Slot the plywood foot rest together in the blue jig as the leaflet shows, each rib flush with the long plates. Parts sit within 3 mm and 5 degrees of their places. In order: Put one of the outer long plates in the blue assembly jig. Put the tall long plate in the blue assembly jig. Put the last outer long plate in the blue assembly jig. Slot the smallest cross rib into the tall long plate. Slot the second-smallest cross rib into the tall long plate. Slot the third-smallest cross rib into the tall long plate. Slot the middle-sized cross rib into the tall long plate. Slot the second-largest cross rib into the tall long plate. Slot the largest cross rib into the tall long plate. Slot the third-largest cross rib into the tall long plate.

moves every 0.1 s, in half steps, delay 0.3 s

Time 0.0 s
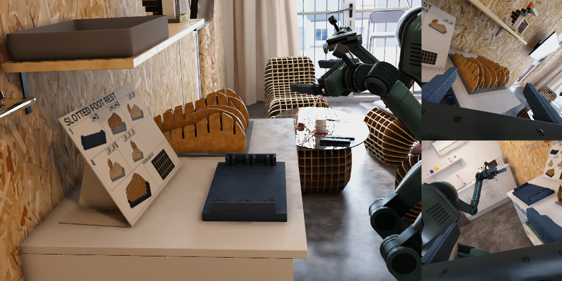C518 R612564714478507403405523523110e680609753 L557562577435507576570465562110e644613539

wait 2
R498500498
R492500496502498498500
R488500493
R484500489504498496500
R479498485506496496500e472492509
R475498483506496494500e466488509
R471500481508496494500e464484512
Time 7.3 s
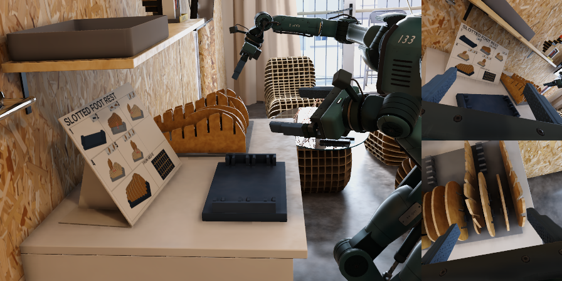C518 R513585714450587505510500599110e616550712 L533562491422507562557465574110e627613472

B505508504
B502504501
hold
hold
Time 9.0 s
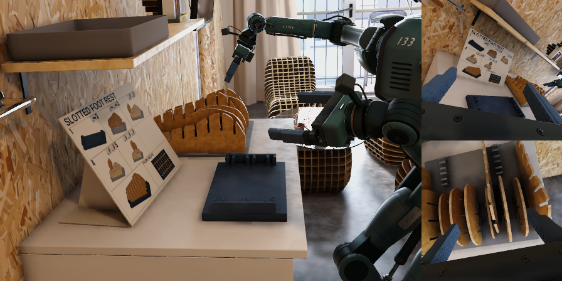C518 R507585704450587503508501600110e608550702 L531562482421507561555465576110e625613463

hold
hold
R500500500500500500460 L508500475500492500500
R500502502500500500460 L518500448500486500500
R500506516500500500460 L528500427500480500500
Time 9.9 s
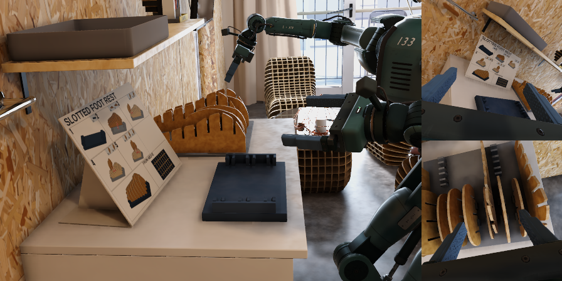C518 R507586707450587503508501600083e608550702 L535562470414507551546465582110e629613463

R498530575501502498460 L552502419500474500500e526508514
R498530575500502498467 L556500425500474500500e528506512
R498524566 L555500431500474498500e527504510
R498520558 L548500445500480498500
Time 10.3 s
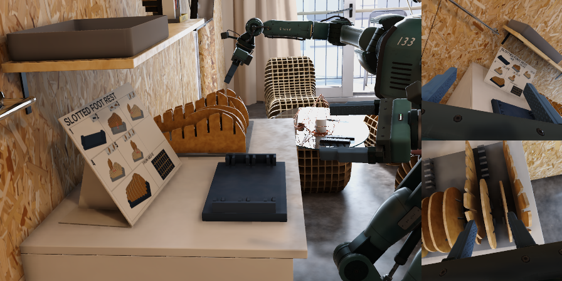C518 R506591719451587504509500600047e607550702 L546562452406506533529465589110e637614465

R498518550 L537500458500484500500
R499510529502500500500 L519500477
L506500492
hold
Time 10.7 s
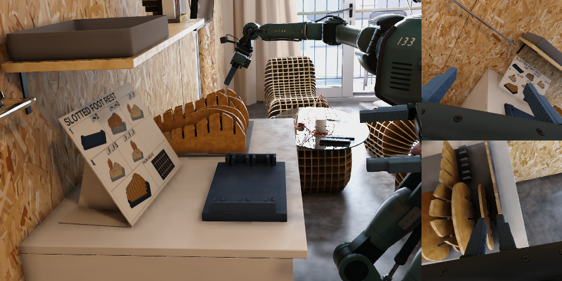C518 R505596733451587504509501600018e602549701 L557562439402507517514465593110e642615467

hold
R492514502500502502500
R483526504501502504500
R480530503500502502500
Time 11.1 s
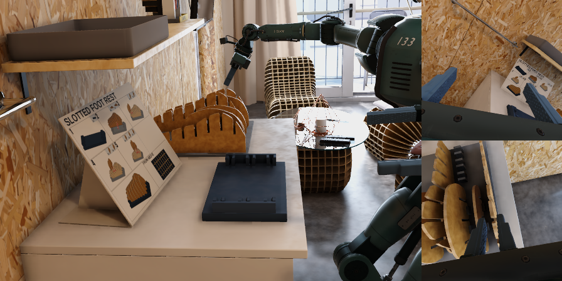C518 R505597735451587504509500600018e600549700 L558562437401507515512465593110e643616467

R482528500
R484528500
R486526501
R490518502
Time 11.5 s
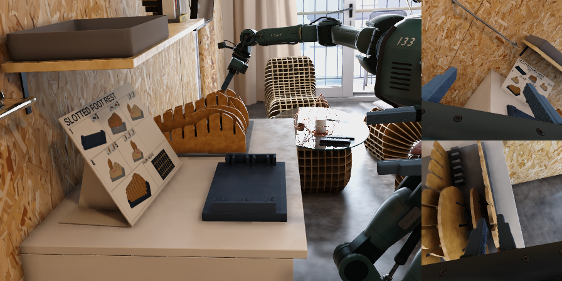C518 R502602735450586505510500599018e598550700 L558562437401507515512465593110e643616467

R494508501
R498502500
hold
R500500500500500500482
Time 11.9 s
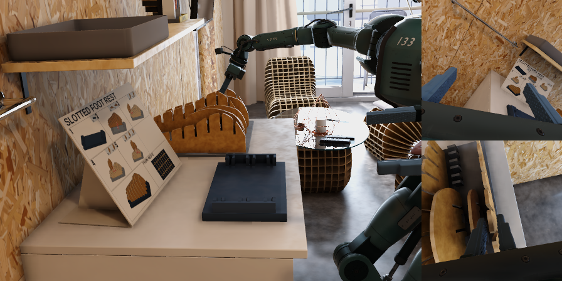C518 R499606736450587505510500599018e593551698 L558562437401507515512465593110e643616467

hold
hold
hold
R500498500
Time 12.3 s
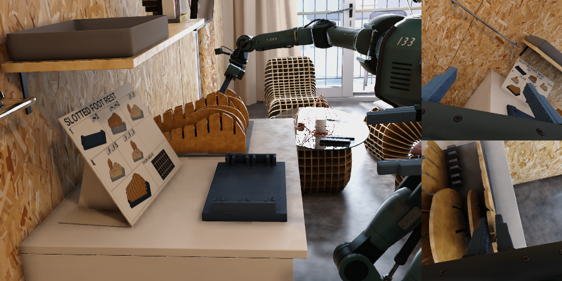C518 R499607736450587505510500599009e593551698 L558562437401507515512465593110e643616467

R500486500
R500470500
R500462500
R500462500
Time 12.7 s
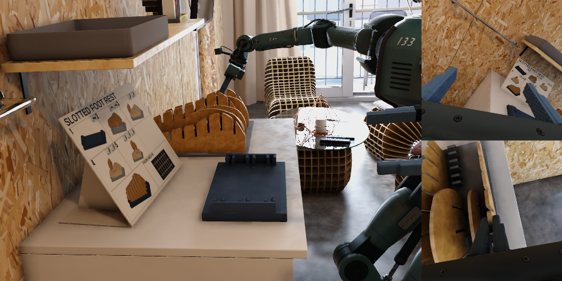C518 R499606736450587505510500599006e593550698 L558562437401507515512465593110e643616467

R500464500
R500466500
R500478500
hold
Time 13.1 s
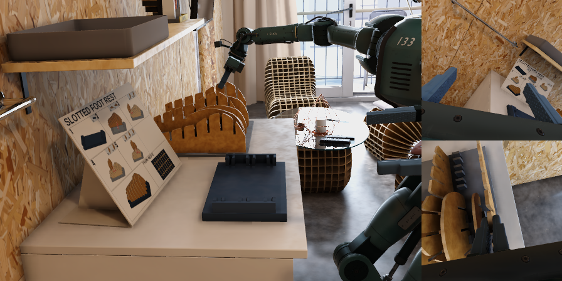C518 R499598736450587505510500599006e593549698 L558562437401507515512465593110e643616467

hold
hold
R498478492502494501500
R498454482505488503500
R497438472505482503500
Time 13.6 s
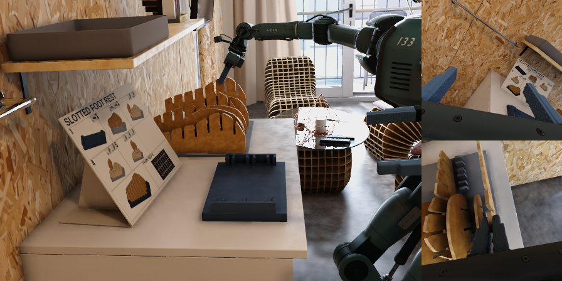C518 R499595736450587505510500599006e593548698 L558562437401507515512465593110e643616467

R497434464505480503500
R497426447507474502500e511478503
R498420431507470502500
R498426414502468501500
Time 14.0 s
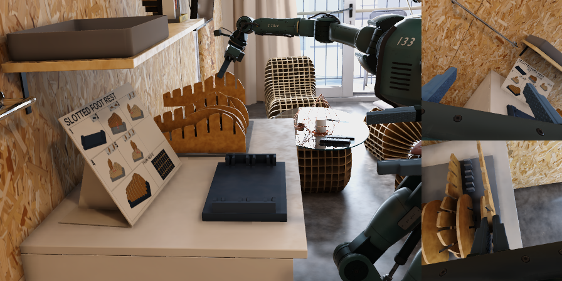C518 R499587732449586503503497600006e595546698 L558562437401507515512465593110e643616467

R499438403500468502500
R499452395500466500500
R502466390500466500500
R503482386500468498500
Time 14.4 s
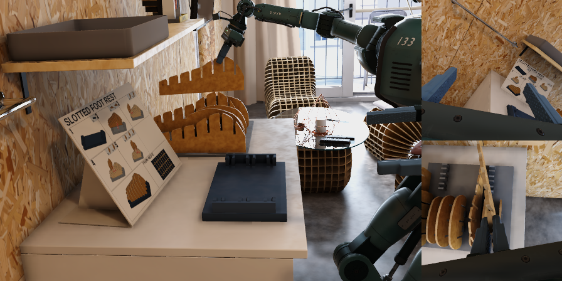C518 R499571718448585496482493598006e597542699 L558562437401507515512465593110e643616467

R505492386498470499500
R507500383497470497500e493490496
R507504383497470497500e486488493
R507508383497470497500e484490492
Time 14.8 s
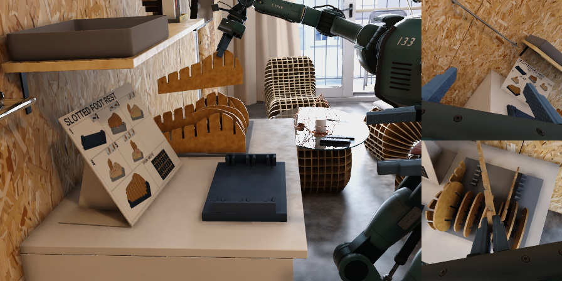C518 R499564695451586485459492591006e597541699 L558562437401507515512465593110e643616467

R507512385497470497500e477492489
R505512386500470498500e474486486
R505514386500470498500
R506516387500472498500
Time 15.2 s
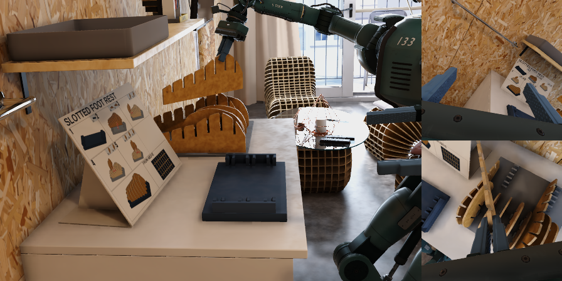C518 R501564670458586473439495579006e595539697 L558562437401507515512465593110e643616467

R506518387500472498500
R504518388500472498500
R504520388500470498500
R504522388500470498500e449484459
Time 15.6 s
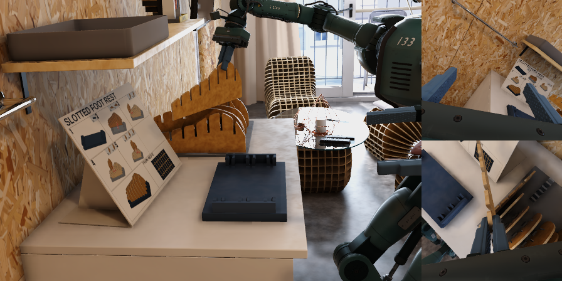C518 R502568645466587465423496564006e588537694 L558562437401507515512465593110e643616467

R502522388500472498500e445482452
R500522391502472500500
R500526391502472500500
R501532393500472500500
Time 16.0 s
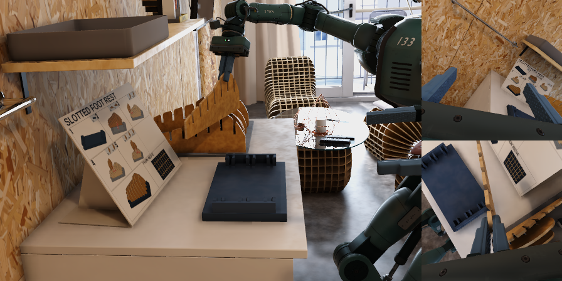C518 R503573618478588458410498544006e574533683 L558562437401507515512465593110e643616467

R502534399500474500500
R502538415500478500500
R499540436500482500500e466510453
R498544457500488500500
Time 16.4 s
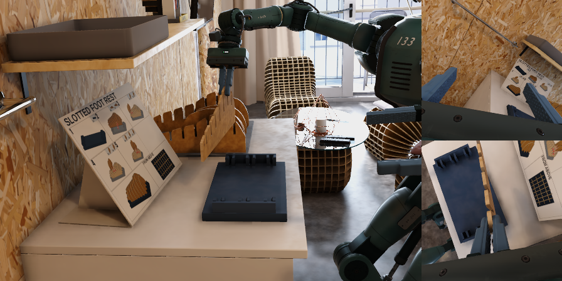C518 R503578597486589456404498526006e565533674 L558562437401507515512465593110e643616467

R500542475500494500500
R502526489
hold
R500498500
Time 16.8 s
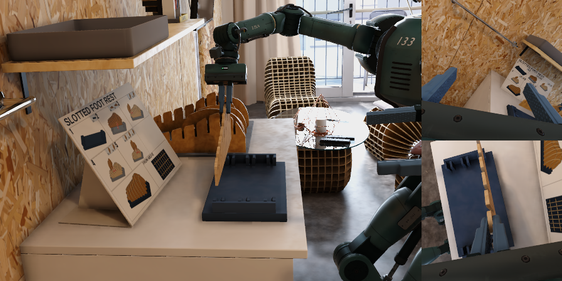C518 R503588582493589455401498513006e556536663 L558562437401507515512465593110e643616467

hold
R498500500
R498510500500500498500
R500520498
R500528498
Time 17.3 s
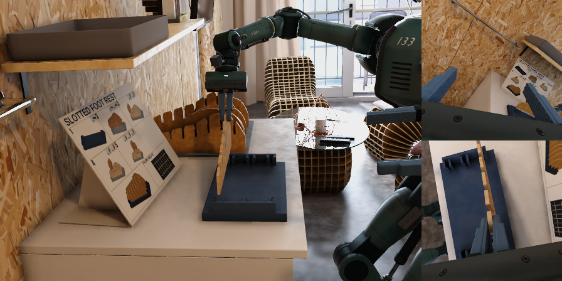C518 R503591581493589455401498512006e556537662 L558562437401507515512465593110e643616467

R500530500
R500526498
R500520498498500500500
R500520498496500501500
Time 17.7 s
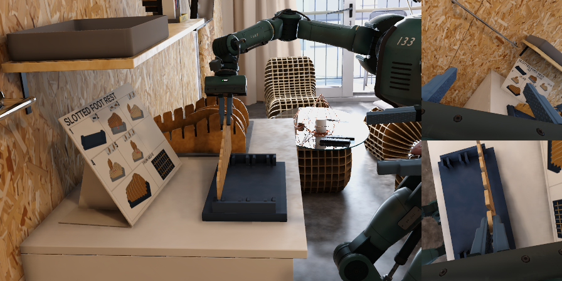C518 R503595581494589455401499512006e555539662 L558562437401507515512465593110e643616467

R500520502496500501500
R501520506494500499500
R501520506494500499500
R501512504
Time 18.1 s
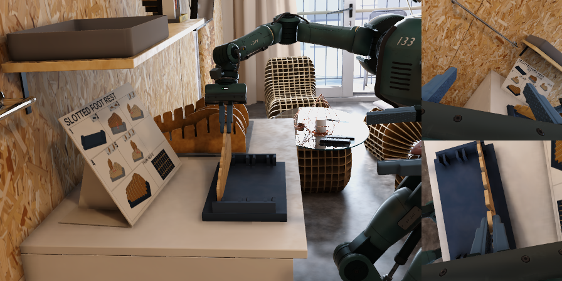C518 R503600581493588454401499512006e555542663 L558562437401507515512465593110e643616467

hold
R500502502500500500500
hold
R500504500500500500512
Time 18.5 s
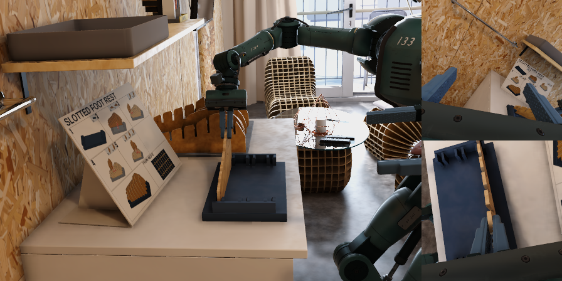C518 R503603581493587451401499512006e556544664 L558562437401507515512465593110e643616467

hold
hold
hold
R500494500
R499478502500502500500
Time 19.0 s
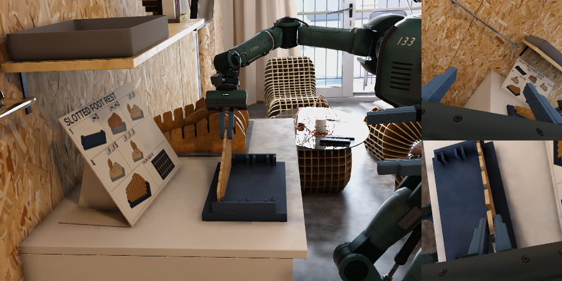C518 R503604582493587451401499512015e556545664 L558562437401507515512465593110e643616467

R498460509
R498456519500506500500
R499462529500512500500
R496474544500518500500e524480531
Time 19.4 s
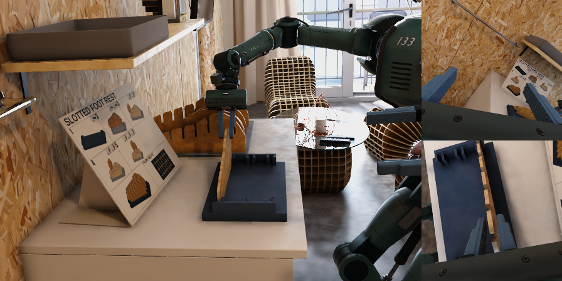C518 R503601582493587451401499513018e556543665 L558562437401507515512465593110e643616467

R494482561500522500500e533484541
R495494580500528500500e541492552
R494502594500534500500e549498558
R494504600500538500500
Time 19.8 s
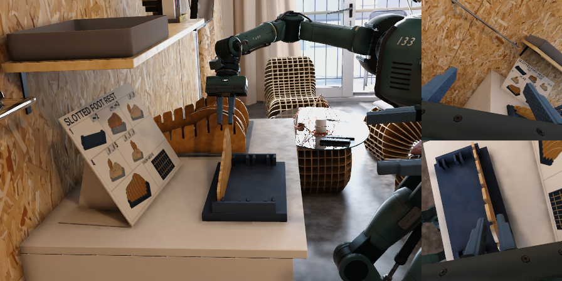C518 R502594588489587452402499521018e560540669 L558562437401507515512465593110e643616467

R494504600500538500500
R494502600500538500500
R494502604500538498500
R494500604501538498500
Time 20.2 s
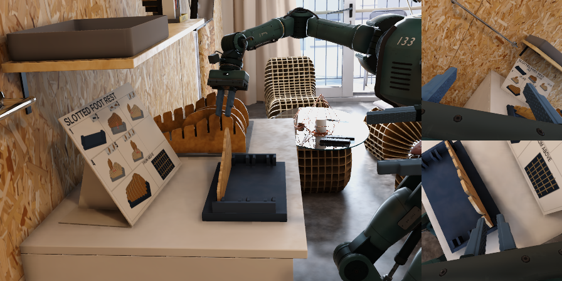C518 R501594610476587456412499547018e572540684 L558562437401507515512465593110e643616467

R494500602502538500500
R494500602500538500500e546504528
R494498604500538500500
R494498604502536500500
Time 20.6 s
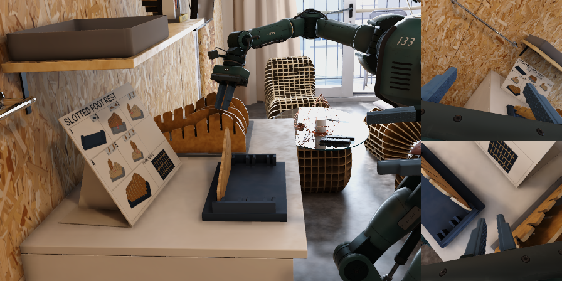C518 R500594629467587463426500567018e581541690 L558562437401507515512465593110e643616467

R494500604502536500500
R495500606500538500500
R496500604500538500500
R497500606500538500500
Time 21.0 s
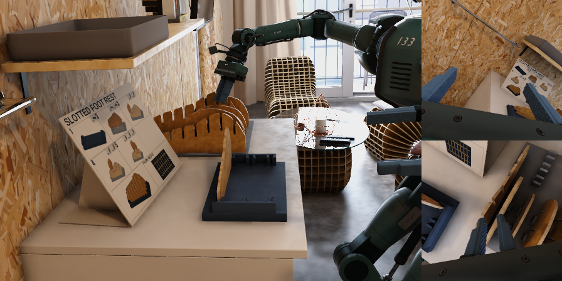C518 R498594654457587475450500587018e592544697 L558562437401507515512465593110e643616467

R496498604502538500500
R496498604502538500500
R497500599500536500500
R498502587500532500500e504496501
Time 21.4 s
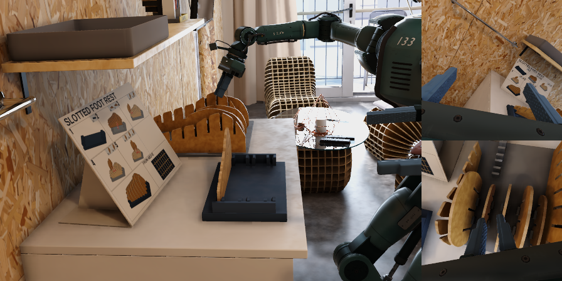C518 R497593674452587486473501596018e597546699 L558562437401507515512465593110e643616467

R499500570502526500500
R497496556502522500500
R499500548500518500500
R499500529500510500500
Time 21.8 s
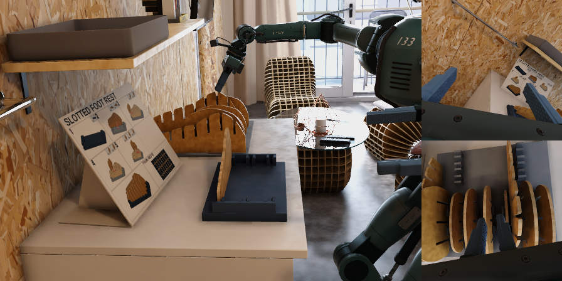C518 R497593697450587500501501600018e599547700 L558562437401507515512465593110e643616467

hold
hold
R500500500
R498502500
